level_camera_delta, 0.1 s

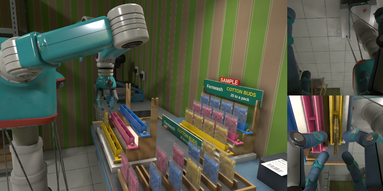R -149 219 790, 1 100 0, -91 1 41, 35, tips 0 -24 123, 24 0 123, 0 24 123, -23 0 123. L -318 51 1184, 0 100 -1, 90 0 -44, 126, tips 0 73 123, 73 0 123, 0 -73 123, -73 0 123. Base. Camera 372, 1 21 98, 100 -3 0

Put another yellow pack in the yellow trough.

R520462497500500500501t500499500i501500500m500500500r499500500 L500500500 B500500500
